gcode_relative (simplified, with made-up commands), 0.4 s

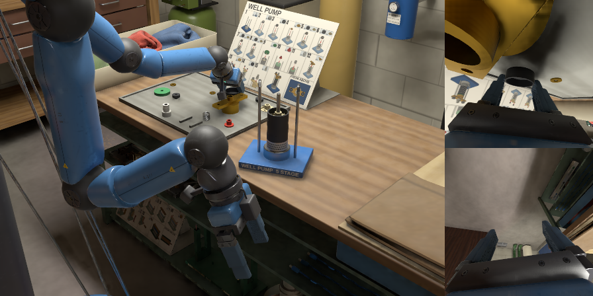R 293 -495 134, 24 -27 -93, 75 66 0, 94. L 739 395 35, 50 45 -74, -67 74 0, 57. Base. Camera -105 -1170 794, 40 78 -49, 89 -46 -2

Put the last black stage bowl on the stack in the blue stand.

T2 G91 G1 X-0.4 Y-1.3 Z15.6 A0.0 B0.0 C0.0 S52.2
